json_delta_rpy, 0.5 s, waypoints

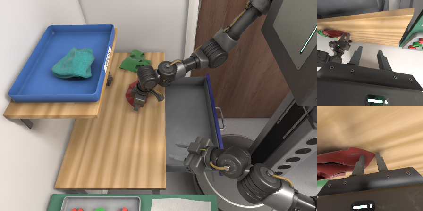R 611 -94 775, 30 -7 -95, 15 99 -3, 32. L 441 195 886, 75 -40 -53, 47 88 0, 44. Base. Camera 477 516 1557, 3 -61 -79, -100 -2 -2

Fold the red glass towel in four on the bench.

{"right": {"position": {"x": -0.2, "y": -3.6, "z": -1.1}, "rotation": {"roll": -0.6, "pitch": 0.0, "yaw": 0.0}, "grip": 0.19}, "left": {"position": {"x": 0.4, "y": 0.0, "z": -0.2}}, "base": {"forward": -0.1, "left": 0.0, "turn_left": 0.0}}
